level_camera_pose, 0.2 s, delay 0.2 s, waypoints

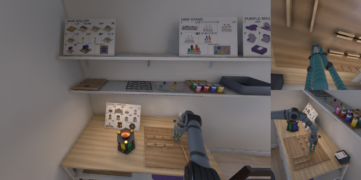R 425 882 594, -1 100 -1, -60 -1 -80, 24. Base. Camera 914, 0 47 88, 100 0 0
R606721399499600499440499420024 B500500500

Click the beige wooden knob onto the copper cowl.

R597711398500600499440499420014 B501500500
